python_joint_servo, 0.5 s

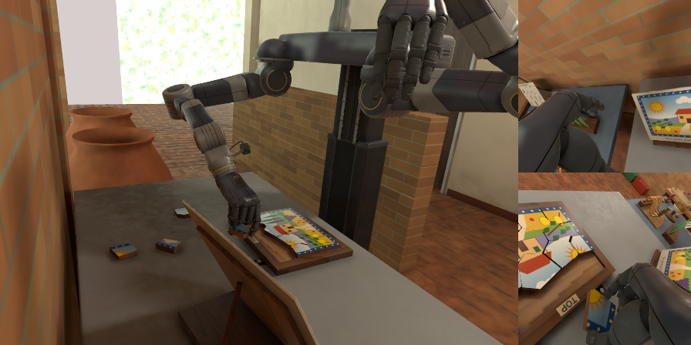R joints 24 73 -102 95 93 -48 -36, 362 53 66, 0 -1 -100, -19 98 -1, 31, tips 15 15 124, 14 75 126, 6 45 63, -10 42 56, -22 41 51. L joints 81 103 -43 98 81 -109 44, 402 411 442, 0 0 -100, -87 -50 0, 96, tips 15 12 123, 21 -106 124, 4 -106 125, -13 -107 122, -28 -104 102. Torso joints 582. Base. Camera 829 689 475, -59 -74 -32, -79 61 6
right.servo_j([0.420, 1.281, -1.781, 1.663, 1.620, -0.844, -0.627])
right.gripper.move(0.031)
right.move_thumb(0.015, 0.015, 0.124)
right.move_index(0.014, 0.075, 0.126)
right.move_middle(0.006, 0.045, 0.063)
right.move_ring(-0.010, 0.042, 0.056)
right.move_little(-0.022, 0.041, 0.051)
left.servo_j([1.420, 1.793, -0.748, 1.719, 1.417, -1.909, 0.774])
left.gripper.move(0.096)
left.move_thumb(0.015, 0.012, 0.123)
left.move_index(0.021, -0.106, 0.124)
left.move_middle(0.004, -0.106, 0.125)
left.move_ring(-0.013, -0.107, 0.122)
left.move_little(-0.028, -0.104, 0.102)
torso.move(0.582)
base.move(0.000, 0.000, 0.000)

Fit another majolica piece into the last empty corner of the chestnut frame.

right.servo_j([-0.047, 1.241, -1.614, 1.185, 1.926, -1.288, -1.467])
right.gripper.move(0.015)
right.move_thumb(0.016, 0.030, 0.122)
right.move_index(0.016, 0.060, 0.123)
right.move_ring(-0.010, 0.043, 0.056)
right.move_little(-0.021, 0.041, 0.051)
left.servo_j([1.420, 1.793, -0.747, 1.720, 1.418, -1.911, 0.776])
